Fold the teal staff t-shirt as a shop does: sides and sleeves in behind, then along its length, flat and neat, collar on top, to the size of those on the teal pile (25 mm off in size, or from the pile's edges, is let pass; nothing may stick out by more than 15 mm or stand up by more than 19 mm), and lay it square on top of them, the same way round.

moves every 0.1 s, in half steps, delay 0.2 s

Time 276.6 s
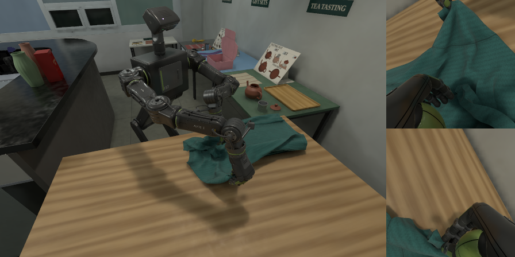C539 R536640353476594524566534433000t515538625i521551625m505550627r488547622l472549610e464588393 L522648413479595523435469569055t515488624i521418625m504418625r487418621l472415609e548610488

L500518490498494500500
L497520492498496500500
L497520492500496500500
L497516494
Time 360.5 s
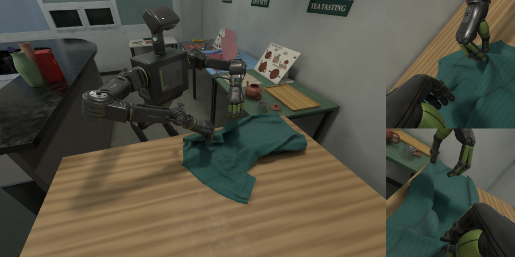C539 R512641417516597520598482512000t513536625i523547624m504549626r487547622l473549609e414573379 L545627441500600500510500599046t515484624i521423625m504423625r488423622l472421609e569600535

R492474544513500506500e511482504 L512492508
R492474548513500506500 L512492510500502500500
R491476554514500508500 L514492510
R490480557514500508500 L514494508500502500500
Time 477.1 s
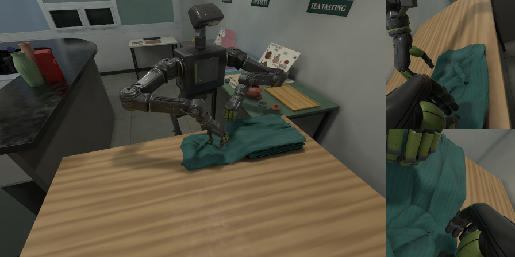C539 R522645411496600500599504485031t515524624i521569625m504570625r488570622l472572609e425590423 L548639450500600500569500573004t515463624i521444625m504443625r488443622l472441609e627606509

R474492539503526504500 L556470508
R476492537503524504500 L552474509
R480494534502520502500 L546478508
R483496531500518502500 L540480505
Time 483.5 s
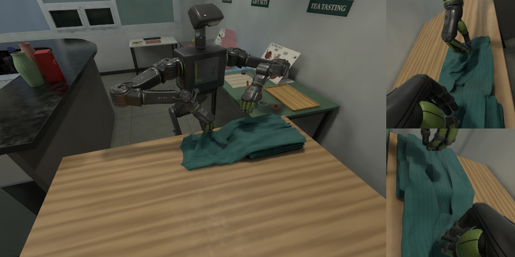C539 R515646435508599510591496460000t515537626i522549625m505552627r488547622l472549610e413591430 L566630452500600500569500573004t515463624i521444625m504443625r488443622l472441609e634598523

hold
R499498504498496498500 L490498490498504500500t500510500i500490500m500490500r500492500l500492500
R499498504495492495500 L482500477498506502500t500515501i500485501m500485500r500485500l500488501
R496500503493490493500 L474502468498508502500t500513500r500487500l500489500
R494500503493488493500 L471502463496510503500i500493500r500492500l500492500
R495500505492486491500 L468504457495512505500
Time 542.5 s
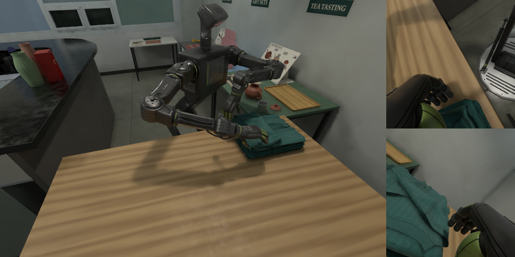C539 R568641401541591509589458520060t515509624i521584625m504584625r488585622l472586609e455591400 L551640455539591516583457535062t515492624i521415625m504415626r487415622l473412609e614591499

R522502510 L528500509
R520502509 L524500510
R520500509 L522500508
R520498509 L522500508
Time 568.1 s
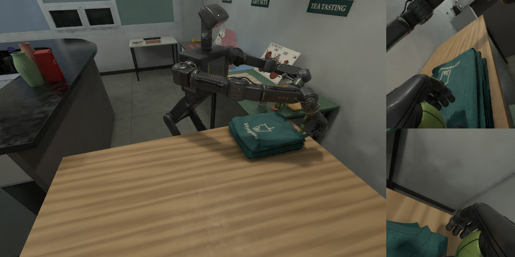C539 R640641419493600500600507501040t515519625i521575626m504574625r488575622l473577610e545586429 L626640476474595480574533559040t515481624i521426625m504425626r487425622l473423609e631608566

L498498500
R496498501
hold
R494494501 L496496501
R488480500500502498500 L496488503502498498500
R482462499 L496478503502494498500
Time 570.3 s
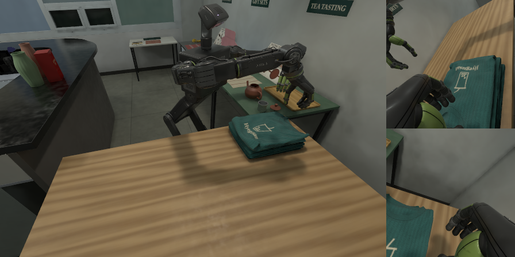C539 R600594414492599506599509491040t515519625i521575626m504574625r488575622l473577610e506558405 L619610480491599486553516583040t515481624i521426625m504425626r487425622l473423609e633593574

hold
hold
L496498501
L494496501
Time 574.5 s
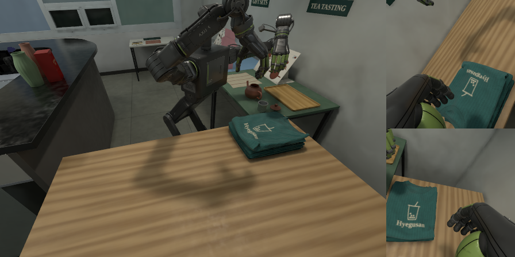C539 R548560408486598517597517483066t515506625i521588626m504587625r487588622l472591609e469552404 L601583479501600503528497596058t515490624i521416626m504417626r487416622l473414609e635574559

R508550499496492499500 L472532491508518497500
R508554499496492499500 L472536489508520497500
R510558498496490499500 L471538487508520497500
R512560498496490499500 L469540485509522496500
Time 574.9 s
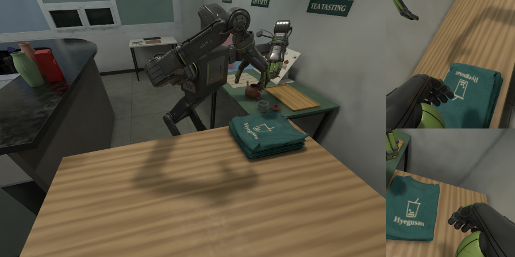C539 R550572407485598513598516488070t515504625i521590626m504589625r487590622l473592608e467556402 L595591476504600508541491591059t515491624i521416626m504416626r487416622l473413609e635576552

R512562498496490499500 L469542485509522494500
R512564498496490499500 L469544485509522494500
R512566500496490499500e493522495 L467544486509524494500
R513568502495490497500 L467544484507524493500
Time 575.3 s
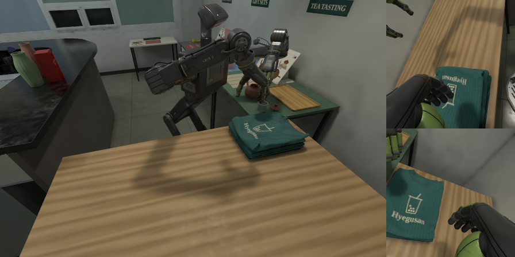C539 R553586406485598509599515496070t515504625i521590626m504589625r487590622l473592608e466563400 L589601473510598514555483581059t515491624i521416626m504416626r487416622l473413609e635579543

R511568504495490497500 L467544484507524493500
R511568504496492499500 L467546486507524493500e490510457
R513566504496492499500 L469546485507522493500
R513566504495490497500 L469544485507522493500
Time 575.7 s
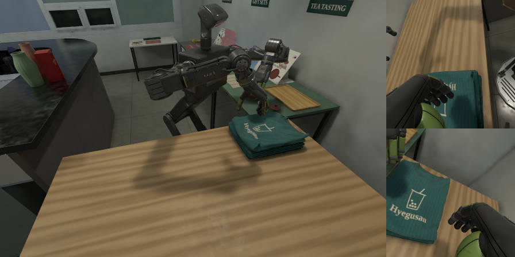C539 R556602406486599505599514503070t515504625i521590626m504589625r487590622l473592608e465568399 L582611469518597518568474569059t515491624i521416626m504416626r487416622l473413609e633582533

R511560504495492497500 L471540487505522493500
R507534505498496498500 L482522493503512495500
hold
R501498504 L501498504
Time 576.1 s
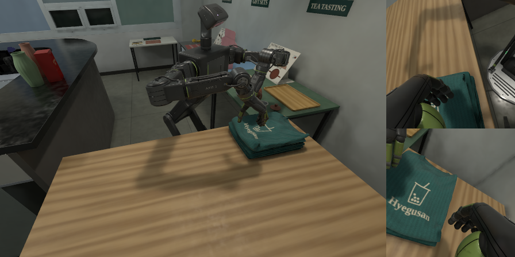C539 R558614406487599502599513508070t515504625i521590626m504589625r487590622l473592608e466573398 L576620466526595519576468557060t515491624i521416626m504416626r487416622l473413609e630584524

hold
hold
hold
R500498502
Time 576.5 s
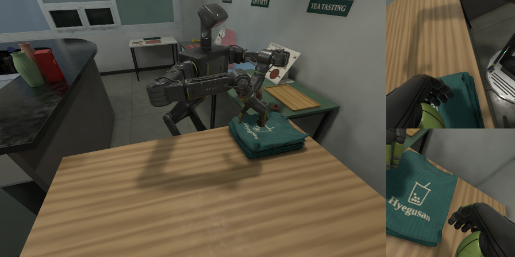C539 R558614406487599502599513508070t515504625i521590626m504589625r487590622l473592608e466573398 L576620466526595519576468557060t515491624i521416626m504416626r487416622l473413609e630584524

R502498502 L502498502
hold
hold
hold
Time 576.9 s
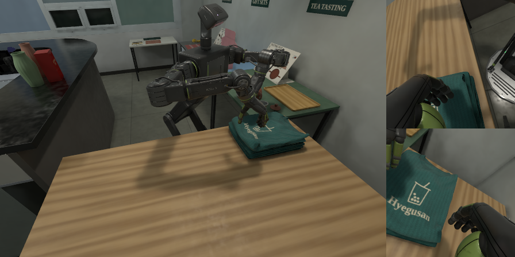C539 R558614406487599502599513508070t515504625i521590626m504589625r487590622l473592608e466573398 L577620466525595519576468557060t515491624i521416626m504416626r487416622l473413609e630584524

R505524505500496500500 L487516496502510498500
R511550506498494498500 L476534488503518493500
R511558504498494498500e508516497 L473540485505520493500
R511554504498492498500e506512497 L475536486505518493500
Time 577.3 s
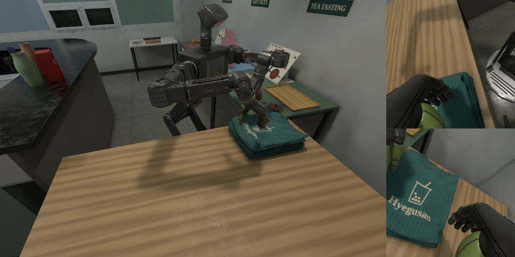C539 R560620406488599501599512510070t515504625i521590626m504589625r487590622l473592608e467575397 L574623464529594518578466552060t515491624i521416626m504416626r487416622l473413609e629586521

R509550506498494498500 L478534490503518493500
R509544506498494498500 L480530491503516493500
R509538506498496498500 L484526493503514493500
R507530505498496498500 L487522494501510496500
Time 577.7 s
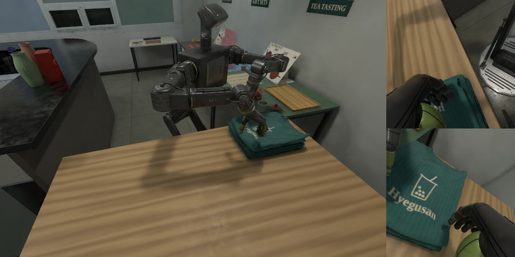C539 R562632407489599499598511515070t515504625i521590626m504589625r487590622l473592608e469578397 L570631461536592517583460539060t515491624i521416626m504416626r487416622l473413609e625589513

R503518504 L491512497500506498500
R502504502500500498500
hold
R499496504
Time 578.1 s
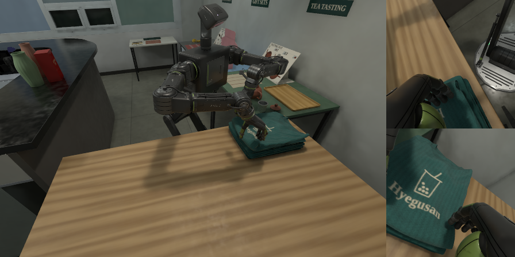C539 R563637407490599498598510517070t515504625i521590626m504589625r487590622l473592608e470580396 L568635460539591516584458535060t515491624i521416626m504416626r487416622l473413609e623590510

hold
R500498502
R500502502 L498502502
R498506502 L498506502
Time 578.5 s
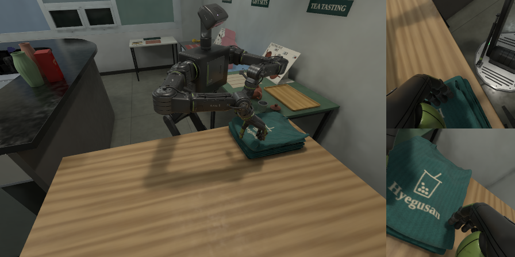C539 R563636407490599498598510516070t515504625i521590626m504589625r487590622l473592608e469580396 L568634460539591516584458535060t515491624i521416626m504416626r487416622l473413609e623590510

R498512502 L498512502
R498518502 L498516502
R498520502 L498518502
R496518501 L498518502
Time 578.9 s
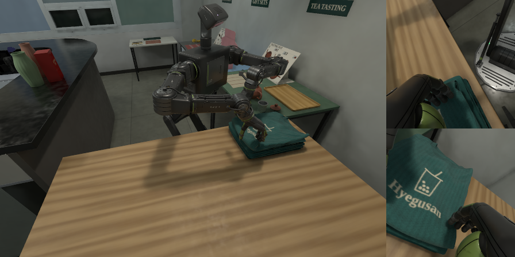C539 R563639407490599498598510516070t515504625i521590626m504589625r487590622l473592608e469581396 L568637460539591516584458535060t515491624i521416626m504416626r487416622l473413609e623591510

R498514500 L498512502
R498510502 L500508502
hold
L501500504
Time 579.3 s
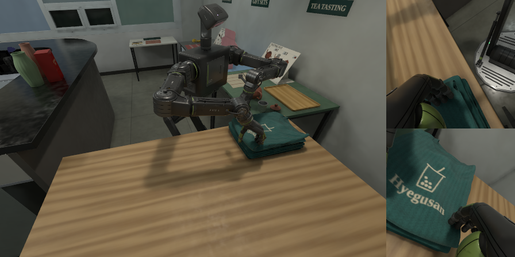C539 R562643406490599498598510516070t515504625i521590626m504589625r487590622l473592608e469583396 L567641460539591516584458535060t515491624i521416626m504416626r487416622l473413609e622593510

R500498502
hold
hold
R498502502 L498504502
R498506502 L498508502
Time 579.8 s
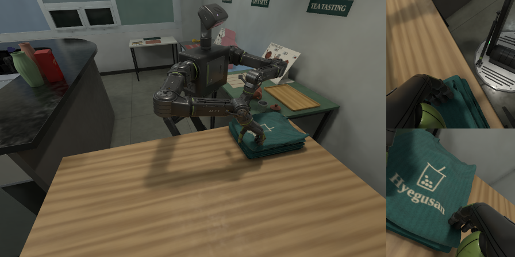C539 R562643406490599498598510516070t515504625i521590626m504589625r487590622l473592608e469583396 L567641460539591516584458535060t515491624i521416626m504416626r487416622l473413609e623593510

R496508503 L496508501
R496508501 L496506501
R494506501 L494506501
R494504501 L492504501
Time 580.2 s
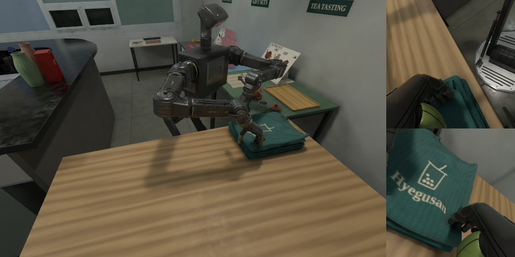C539 R562645406490599498598510516070t515504625i521590626m504589625r487590622l473592608e469584396 L567643459539591516584458535059t515491624i521416626m504416626r487416622l473413609e622595510

R492502501 L490502500
R492502501i499499500 L490500500
R494500501
hold
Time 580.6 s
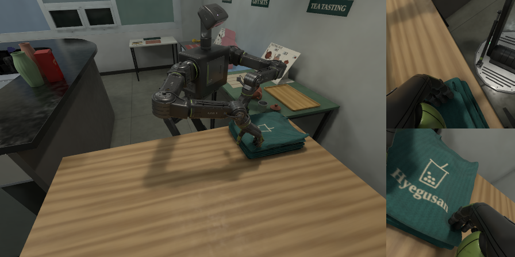C539 R560647406490599498598510516071t515504625i521590626m504589625r487590622l473592608e467584397 L565644459539591516584458535059t515491624i521416626m504416626r487416622l473413609e621595509

L498498502
hold
hold
hold
Ri501499500
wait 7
Ri499500499
hold
hold
hold
Ri500500501
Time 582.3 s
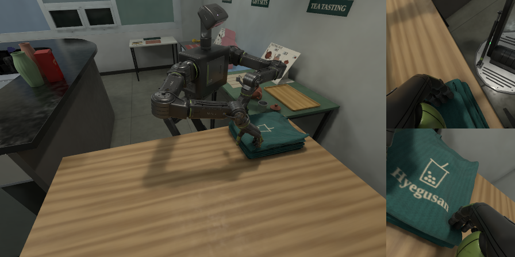C539 R560647406490599498598510516070t515504625i520589626m504589625r487590622l473592608e467584397 L564644459539591516584458535059t515491624i521416626m504416626r487416622l473413609e621595508

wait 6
R498500502 L498502502
R496504503 L494504501
R494506503 L492506501
R494504501i501500500 L492508501i500500499
R496504501 L496508501m500499500
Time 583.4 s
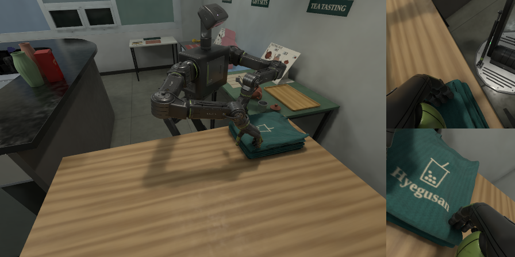C539 R559648406490600498598510516070t515504625i520589626m504589625r487590622l473592608e466585397 L563645459539591516584458535059t515491624i521416626m504416625r487416622l473413609e620596508

L498506502
R498502502 Li500499500m501498500
R498500502
Ri500499500 Li501498500
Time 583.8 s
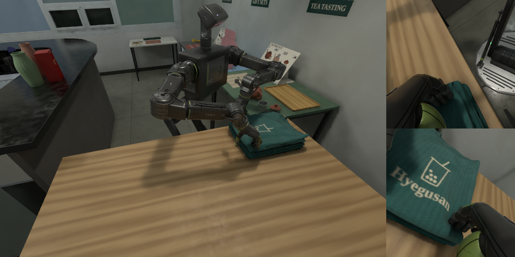C539 R559648406490600499598510516071t515504625i521590625m504589625r487590622l473592608e466585397 L563646458539591516584458535059t515491624i521417625m504417625r487416622l473413609e620597508

Lm500497500
hold
Ri500498500
Li500499501
L498500502
hold
Rm500501500
hold
Lm500497501
hold
Ri499499500
Li500498499
L500498502
R500494502 L500496502m500497500
R500488502 L500490502
R500482502e502488502 L499484504
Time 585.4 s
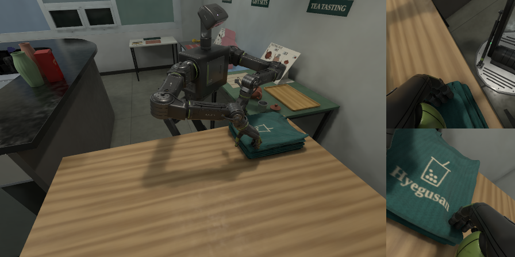C539 R559648406490600499598510516070t515504625i520589625m504590625r487590622l473592608e466585397 L563646458539591516584458535060t515491624i521415625m504416625r487416622l473413609e620596507

R499478504i501499500 L499480504i499500500
R501474504i501500500m500499500 L500476502i500501500m500499500
R500472502 L500474502m500502500
R500470502i500501500 L500472502
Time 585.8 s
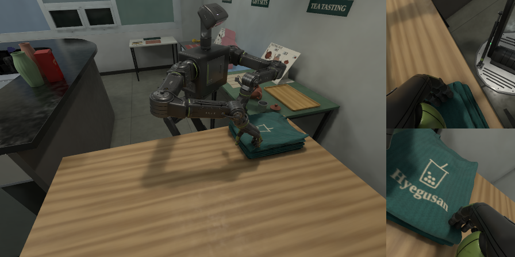C539 R559645406490599499598510516070t515504625i521588625m504590625r487590622l473592608e466583397 L563643459539591516584458535062t515491624i521415625m504413625r487416622l473413609e620594507

R499472504 L499472504
R501474504 L499476504
R500478502 L500480502
R500484502 L500484502
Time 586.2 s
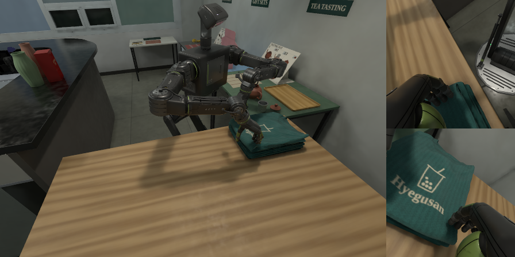C539 R559639406490599498598510516070t515504625i521589625m504589625r487590622l473592608e465581397 L563637459539591516584458535061t515491624i521415625m504415625r487416622l473413609e620591507

R500488502 L500490502
hold
hold
hold
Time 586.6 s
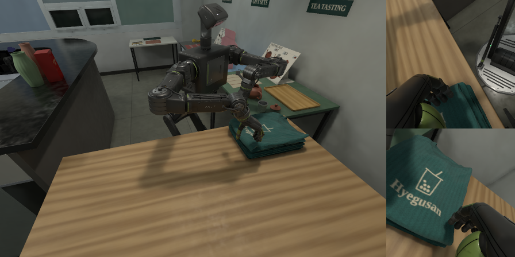C539 R559636405490599498598510516070t515504625i521589625m504589625r487590622l473592608e465580397 L563635458539591516584458535060t515491624i521415625m504415625r487416622l473413609e620590506

hold
hold
R499498504 L499498504
hold
R501498504
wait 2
R498482502500502502500 L510486508498496502500
R494464503500504502500 L519474513499490504500e518484523
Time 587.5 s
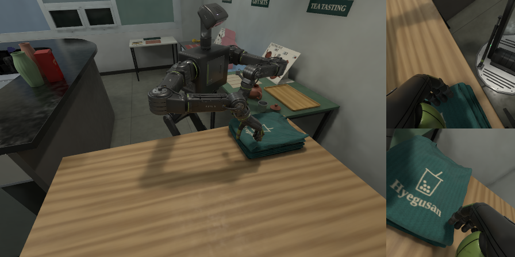C539 R559636406490599498598510516070t515504625i521589625m504589625r487590622l473592608e465581397 L563635459539591516584458535060t515491624i521415625m504415625r487416622l473413609e620590506

R495450505500504500500e494480503 L523468516497488505500
R495446505502506502500 L526464518497486505500
R495440505502506502500 L529458517497484507500
R492438503502506502500 L532456519495482507500
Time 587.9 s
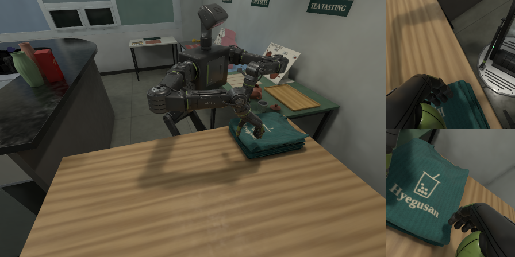C539 R558629406489599499598511514070t515504625i521589625m504589625r487590622l473592608e464577398 L566629461535592517582461541060t515491624i521415625m504415625r487416622l473413609e624587513

R492434503502508502500 L534454520495480507500
R491430506503510504500 L536452522495480507500
R491426506503508504500 L536450522496478509500
R491424504502508502500e503468506 L536448522494478509500
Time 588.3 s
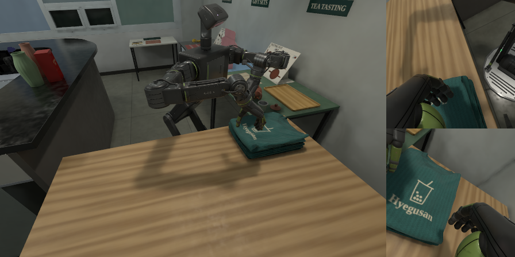C539 R556615406488599502599512508070t515504625i521589625m504589625r487590622l473592608e464573398 L573620465527594519577467554060t515491624i521415625m504415625r487416622l473413609e629584522

R491424504504510501500 L539448524493476507500
R489422506505510503500 L539448524493476507500
R489422506505510503500 L539448524491474508500
R491422506504512501500 L539448524491474508500
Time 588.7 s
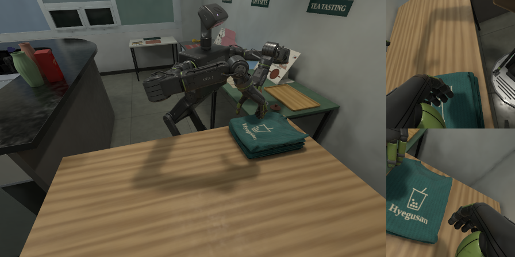C539 R554599407486599506599514501070t515504625i521589625m504589625r487590622l473592608e464566399 L582609469518597518568475568060t515491624i521415625m504415625r487416622l473413609e633581534

R489424504504512501500 L539448524491474508500
R489426504504510501500e508468509 L538450522491474506500
R489428506504510501500e510464510 L536452522489474506500
R489430506504510501500e512468510 L532454521489474506500
